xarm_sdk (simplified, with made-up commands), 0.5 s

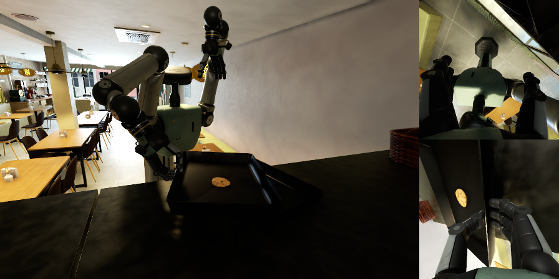R 504 -406 98, 53 33 -78, -59 -53 -62, 0, tips 0 -9 145, 23 8 146, 0 8 146, -23 8 146. L 335 -36 392, 0 0 -100, 0 -100 0, 126, tips 0 76 145, 23 -74 147, 0 -74 147, -23 -74 147. Camera 916 -780 362, -59 76 -28, 78 62 3
right.set_servo_cartesian([504.3, -406.4, 98.2, -141.7, -4.9, -51.9])
right.set_gripper_position(0)
right.move_thumb(0.0, -8.9, 144.8)
right.move_index(23.0, 7.9, 145.6)
right.move_middle(0.0, 8.0, 145.6)
right.move_ring(-23.0, 8.1, 145.6)
left.set_servo_cartesian([334.9, -36.2, 391.7, -179.9, 0.1, 0.0])
left.set_gripper_position(850)
left.move_thumb(0.0, 75.8, 144.9)
left.move_index(23.0, -74.1, 146.5)
left.move_middle(0.0, -74.1, 146.5)
left.move_ring(-23.0, -74.1, 146.5)

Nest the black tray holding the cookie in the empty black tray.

right.set_servo_cartesian([573.6, -342.1, 94.8, -141.5, -4.9, -31.8])
right.move_thumb(0.0, 22.1, 123.8)
right.move_index(23.0, -6.3, 138.9)
right.move_middle(0.0, -6.2, 138.9)
right.move_ring(-23.0, -6.2, 138.9)
left.set_servo_cartesian([335.2, -36.0, 391.6, -180.0, 0.1, 0.0])
